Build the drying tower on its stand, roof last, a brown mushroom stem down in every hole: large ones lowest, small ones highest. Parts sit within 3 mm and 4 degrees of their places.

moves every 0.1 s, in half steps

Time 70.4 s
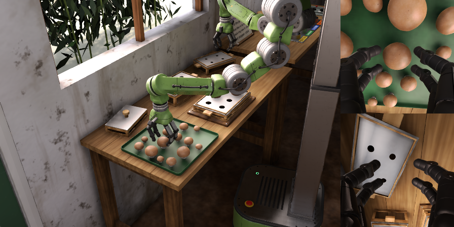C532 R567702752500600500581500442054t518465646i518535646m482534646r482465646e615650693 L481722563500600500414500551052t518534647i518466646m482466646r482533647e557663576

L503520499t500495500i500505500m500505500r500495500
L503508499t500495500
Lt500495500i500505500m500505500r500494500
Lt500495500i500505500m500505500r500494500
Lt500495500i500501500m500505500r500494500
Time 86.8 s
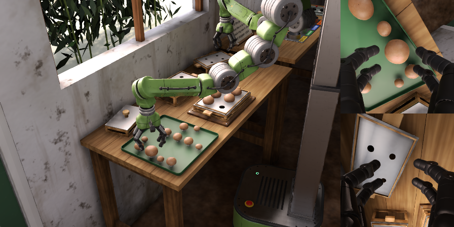C532 R567702752500600500581500442054t518465646i518535646m482534646r482465646e615650693 L469716548500600500403500475058t518537646i518463646m482463646r482538647e544657568

hold
hold
L502516501t500496501i500504501m500504501r500495500
L502534501t500497500i500505500m500505500r500494499
L503538502t500499500i500502500m500502500r500498500
L503532499t500498500i500503500m500503500r500497500
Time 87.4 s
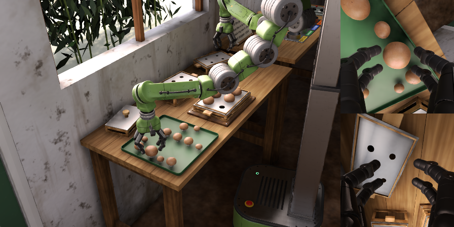C532 R567702752500600500581500442054t518465646i518535646m482534646r482465646e615650693 L469722548500600500403500475052t518535646i518466647m482466646r482533646e544658568

L503520499500500500500t500494499i500507499m500507499r500493499
L503508499t500495500i500505500m500505500r500495500
L502500501t500495500i500505500m500505500r500495500
Lt500496501i500504501m500504501r500496501
Lt500496500i500504500m500504500r500496500
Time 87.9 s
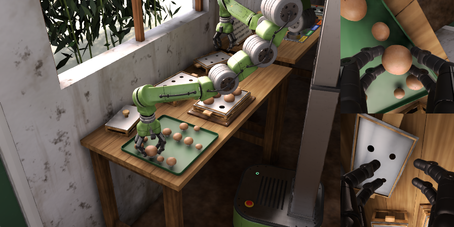C532 R567702752500600500581500442054t518465646i518535646m482534646r482465646e615650693 L469725548500600500403500475040t518528646i518472647m482472646r482528646e543658568

Lt500495500i500501500m500505500r500501500
Lt500499500i500502500m500502500r500498500
Lt500496499i500508498m500507498r500492498
L503494502t500494498i500510497m500509497r500489497
L507474511
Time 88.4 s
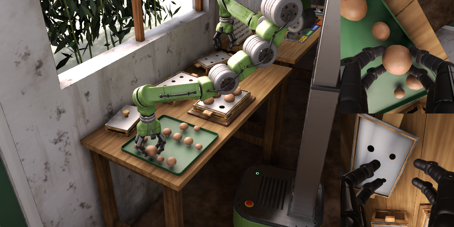C532 R567702752500600500581500442054t518465646i518535646m482534646r482465646e615650693 L469725548500600500403500475036t518526647i518474646m482474646r482527646e544658568

L515452525i500508498r500491498
L531450553500502500500
L548462580500504500500m500507499
L559476596500506500500
L561484600
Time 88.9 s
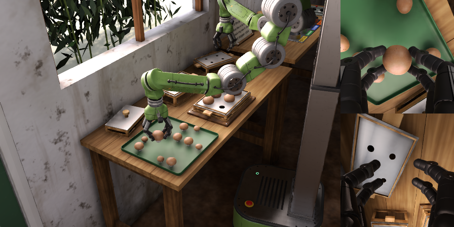C532 R567702752500600500581500442054t518465646i518535646m482534646r482465646e615650693 L478715564499600500403499477034t518525646i518475646m482475646r482526646e554663576

L564490599501504498500
L565492597501504498500
L566492596501506498500
L568492592
L573492593501504498500
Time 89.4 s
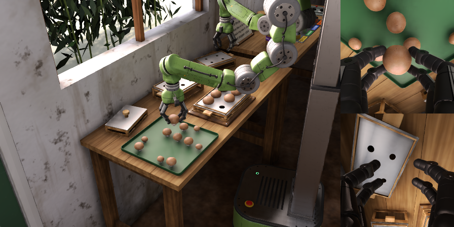C532 R567702752500600500581500442054t518465646i518535646m482534646r482465646e615650693 L495712589499600500402499481034t518525646i518475646m482475646r482525646e570668584

L577492590501506498500
L580492585
L582492582501504498500
L586492577501504498500
L593492570501506498500
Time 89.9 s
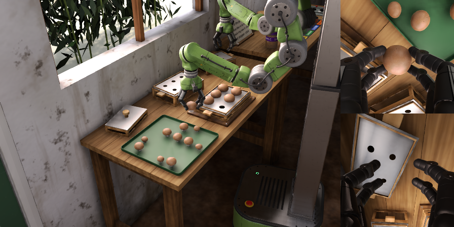C532 R567702752500600499581500442054t518465646i518535646m482534646r482465646e615650693 L515710611499600499401499485034t518525646i518475646m482475646r482525646e585669586

L599492560
L605494551502504497500
L608498534502504497500
L604504521501506498500
L583514505
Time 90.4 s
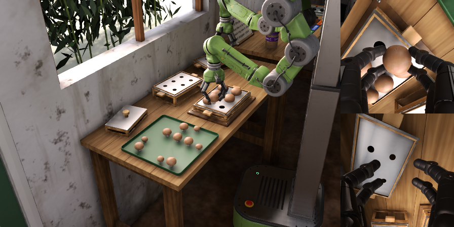C532 R567702752500600499581500442054t518465646i518535646m482534646r482465646e615650693 L542709623499600500401499489034t518525646i518475646m482475646r482525646e601670578

L558520497
L531516495
hold
hold
hold
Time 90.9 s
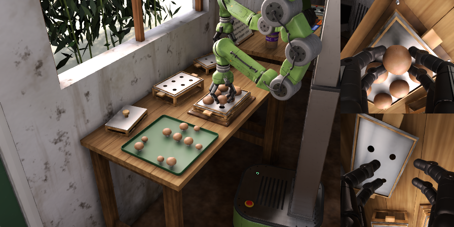C532 R567702752500600499581500442054t518465646i518535646m482534646r482465646e615650694 L549712622500600500401500490034t518525646i518475646m482475646r482525646e605671574

L501504498
L501508498
L501514498
L501520498
L501522498
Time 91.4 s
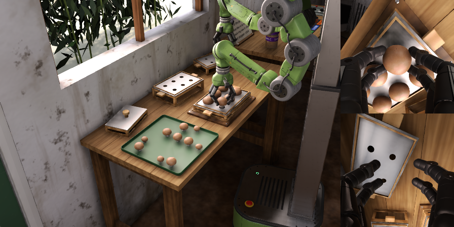C532 R567702752500600499581500442054t518465646i518535646m482534646r482465646e615650693 L549715622500600500401500490034t518525646i518475646m482475646r482525646e605672574

L501520498t500497499i500506499m500506498r500494499
L501514498t500499500i500502500m500502500r500498500
L503508499t500501500i500499500m500499500r500501500
Lt500501500i500499500m500498500r500501500
Lt500502500i500498500m500498500r500502500
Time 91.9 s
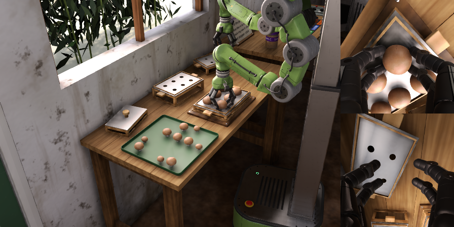C532 R567702752500600499581500442054t518465646i518535646m482534646r482465646e615650693 L549718622500600500401500490037t518526646i518473646m482474647r482527647e606673573

Lt500502500i500498500m500497500r500502500
Lt500505500i500494500m500494500r500505500
Lt500505500r500505500
hold
hold
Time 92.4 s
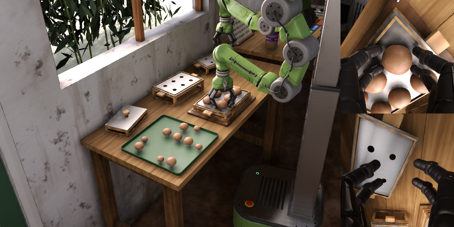C532 R567702752500600499581500442054t518465646i518535646m482534646r482465646e615650693 L549719622500600500401500490048t518532646i518468647m482468647r482532647e606673573

hold
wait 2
R484502481500502500500 L498472499500502500500
R464504460 L490446501500504500500
R447508440500504500500 L465436512500512500500
R439510431500506500500t500498500i500502500m500502500r500498500 L437446523500520500500t500503500i500497500m500497500r500503500
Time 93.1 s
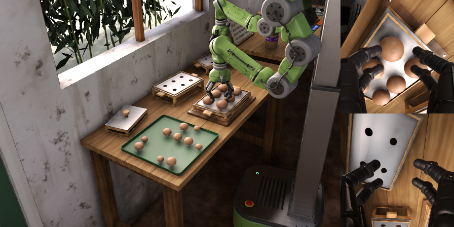C532 R559703743500600499580499440054t518465646i518535646m482534646r482465646e614651692 L544708624500600500400500496049t518532646i518467646m482467647r482533647e602670577

R432512427500506500500 L415468533500528500500t500504500m500496500
R430512426502506501500t500499500 L405492538500530500500i500497500m500497500r500503500
R430512426499506502500 L401504541500532500500
R430512426499506502500 L402506539502532501500
R431510424499504502500 L400504538501532503500
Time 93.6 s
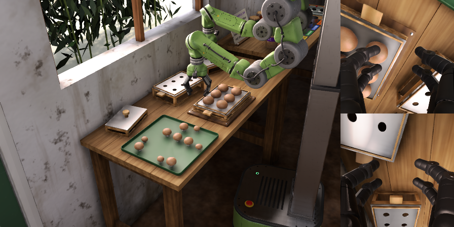C532 R540707724501600500576500435057t518464646i518536646m482536646r482464646e608654688 L519707635501600500403502524056t518536646i518464646m482464646r482536646e582666592

R434510423499504502500 L400504538501532503500
R437510430499506502500 L400504538501532503500
R442510437 L402504539502532504500
R455508450499504502500 L401506541503534502500
R469504463 L402506539502532501500
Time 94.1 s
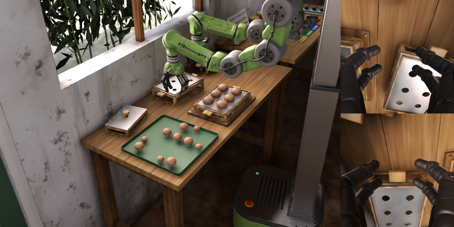C532 R526709709501600500574500433057t518464646i518536646m482536646r482464646e599655685 L495709644501600499413502549056t518536646i518464646m482464646r482536646e559660605

R485500479 L406504539501530503500
L416502536502528504500
R503498499 L431502529502524504500
L451502520502516504500
L475502511502508504500
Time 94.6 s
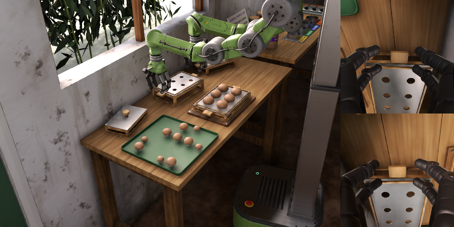C532 R523710707500600500574500432057t518464646i518536646m482536646r482464646e597655684 L475710652501600499426502567056t518536646i518464646m482464646r482536646e541648614

L493500503
Le496482502
L503498499
hold
R500502500t500503500i500497500m500497500r500503500e496502502 L500502500t500498500i500503500m500503500r500497500e496486502
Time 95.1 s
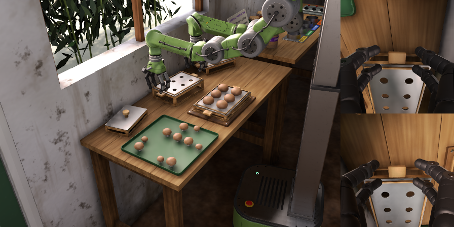C532 R524710707500600500574500432057t518464646i518536646m482536646r482464646e597655685 L474710653500600500427500568056t518536646i518464646m482464646r482536646e541647614

R500520500t500502500e497504501 L501520498i500504500m500504500r500496500
R501538498t500505499i500493499m500493499r500507499e498508499 L503538499t500495500i500507499m500507499r500493499
R504550498t500500501i500499500m500500501r500501500 L504548498t501500500i500501500m500501500r500499500
R501546498t500504500i500495500m500495500r500505500 L501546498t500496499i500505499m500505499r500495499
R501540498502500501500t500500501i500501501m500501501r500499501 L502542497t500500501i500499501m500498501r500501501
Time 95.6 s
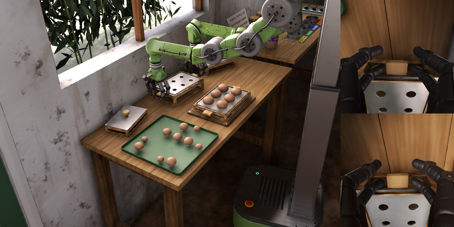C532 R523720707500600500574500432047t518468647i518531646m482531647r482469646e597658684 L473720653500600500427500568046t518532646i518470646m482470646r482530646e540648614

R503536499t500503500i500498500m500498500r500502500 L503536499t500498500i500502500m500502500r500498500
R503526499t500505500i500495500m500495500r500505500 L504526498t500496501i500504501m500504501r500496501
R503516499i500495500r500505500 L503514499t500495500
Rt500505500i500495500m500495500r500505500 L503506499t500495500i500505500m500505500r500495500
R501500498t500505500i500495500m500495500r500505500 Lt500495500i500505500m500505500r500495500
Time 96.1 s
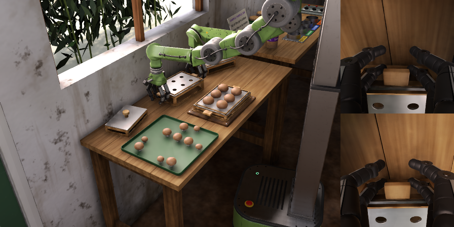C532 R523725707500600500574500432038t518473647i518527646m482527647r482473646e598660684 L474726653500600500427500568038t518528647i518474647m482473647r482526647e540649615

Rt500505500i500495500m500495500r500505500 Lt500495500i500505500m500506500r500494500
Rt500505500i500495500m500495500r500505500 Lt500495500i500505500m500505500r500495500
Rt500505500i500495500m500495500r500505500 Lt500495500i500505500m500505500r500495500
Rt500505500i500495500m500495500r500505500 Lt500495500i500505500m500505500r500495500
Rt500505500i500495500m500495500r500505500 Lt500495500i500505500m500505500r500495500
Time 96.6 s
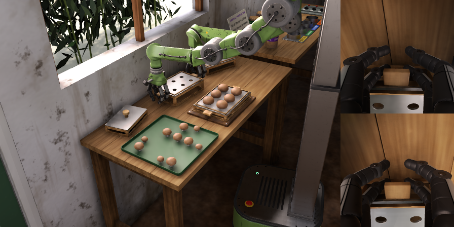C532 R523725707500600500574500432021t518482647i518519646m482519647r482481646e598660684 L474726653500600500427500568021t518519647i518481647m482482647r482518647e540649615

Rt500505500i500495500m500495500r500505500 Lt500495500i500505500m500505500r500495500
Rt500505500i500495500m500495500r500505500 Lt500495500i500505500m500505500r500495500
Rt500505500i500495500m500495500r500505500 Lt500495500i500505500m500505500r500495500
Rt500505500i500495500m500495500r500505500 Lt500495500i500505500m500506500r500494500
Rt500505500i500495500m500495500r500505500 Lt500495500i500505500m500506500r500494500
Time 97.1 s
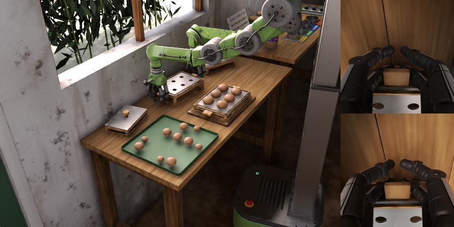C532 R523725707500600500574500432006t518490647i518512647m482512647r482488647e598660684 L474726653500600500427500568007t518511647i518488647m482488647r482511647e540649615

Rt500505500i500495500m500495500r500505500 Lt500495500i500506500m500506500r500494500
Rt500505500i500495500m500494500r500505500 Lt500495500i500506500m500500499r500499500
Rt500504500i500495500m500500499r500500499 Lt500497500i500503500m500503499r500497499
Rt500501499i500498499m500496498r500503498 L502496497t500498499i500505498m500508497r500492497
Rt500504497i500494496m500491496r500508496 Lt500497497i500506496m500510496r500491496
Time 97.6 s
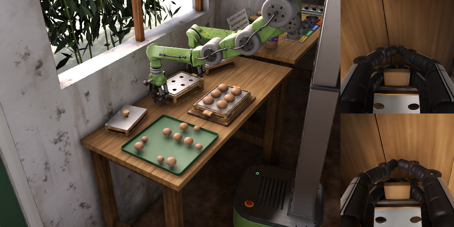C532 R523726707500600500574500432000t518494647i518508647m482510647r482490646e598660684 L474726653500600500427500568000t518507647i518493647m482491647r482509647e540649614

Rt500503498i500496497m500493498r500507498 Lt500497498m500509497
Lt500498499i500503498m500506498r500494498
hold
R503484499i500496499 L504482498
R505460499 L505460496r500494498
R519444488 L520444486
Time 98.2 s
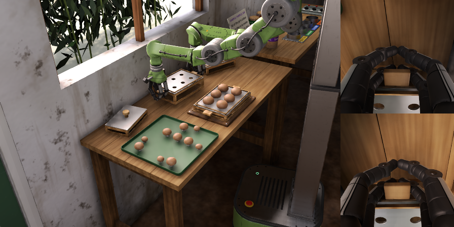C532 R524720706500600501574501432000t518494646i518507646m482509647r482491646e598659684 L474721652500600500426500568000t518507646i518494646m482491647r482509647e541649614

R541444474500498500500 L546442467500498500500
R560446459500496500500 L568446452498496499500
R568448452500496500500 L578448444498496499500
R571450452499496497500 L581450443499496497500
R570452453499494497500e529494490 L580452445499494497500e567506458
